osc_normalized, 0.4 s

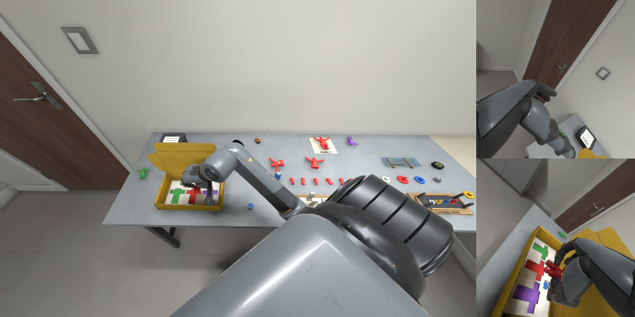R 452 -97 116, 15 -13 -98, 77 63 3, 10, tips 17 27 107, 25 64 109, 6 44 64, -13 42 56. L 519 312 429, 40 -80 -45, -85 -50 14, 96, tips 17 13 122, 29 -106 123, 6 -107 125, -18 -107 121. Base. Head -35 50. Camera 113 -44 645, 53 -37 -77, -57 -82 0

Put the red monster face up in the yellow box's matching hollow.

[0.127, 0.190, -0.222, 0.002, 0.002, 0.059, 0.89, 0.000, 0.006, 0.002, 0.000, 0.000, 0.000, 0.000, 0.006, 0.001, -0.001, 0.006, 0.001, 0.000, 0.000, 0.000, 0.000, 0.000, 0.000, -1.00, 0.000, 0.000, 0.000, 0.000, 0.000, 0.000, 0.000, 0.000, 0.000, 0.000, 0.000, 0.000, 0.000, 0.000, 0.000, 0.000, 0.000]
